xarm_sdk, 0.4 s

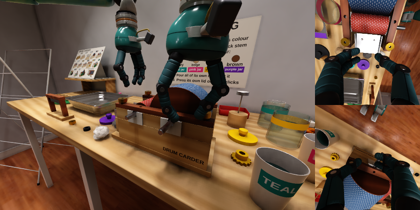R 380 93 1012, -2 4 -100, -52 86 4, 30, tips 0 -22 144, 12 25 147, -12 25 147. L 474 306 1049, 2 -1 -100, -100 -5 -2, 34, tips 0 26 145, 12 -25 146, -12 -25 146. Base. Head 30 17. Camera 189 46 1083, 83 47 -30, 50 -87 0
right.set_servo_cartesian([379.8, 93.4, 1011.7, 177.6, 0.3, -148.9])
right.set_gripper_position(200)
right.move_thumb(0.0, -22.1, 144.4)
right.move_index(11.5, 24.7, 146.9)
right.move_middle(-11.5, 24.8, 146.7)
left.set_servo_cartesian([474.1, 306.0, 1048.7, -178.6, -0.6, -87.4])
left.set_gripper_position(226)
left.move_thumb(0.0, 25.7, 145.0)
left.move_index(11.5, -25.4, 146.4)
left.move_middle(-11.5, -24.7, 146.2)
base.move(0.0, 0.0, 0.0)
head.move(29.8, 17.2)

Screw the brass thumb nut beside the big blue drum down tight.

right.set_servo_cartesian([387.7, 109.3, 1011.4, 177.5, 0.4, -148.7])
right.set_gripper_position(210)
right.move_thumb(0.0, -24.8, 145.1)
right.move_index(11.5, 24.6, 146.9)
right.move_middle(-11.5, 24.2, 146.7)
left.set_servo_cartesian([474.7, 306.2, 1048.4, -178.6, -0.6, -87.4])
left.move_thumb(0.0, 25.5, 145.0)
left.move_index(11.5, -25.3, 146.5)
left.move_middle(-11.5, -24.8, 146.1)
base.move(0.2, 0.1, 0.0)
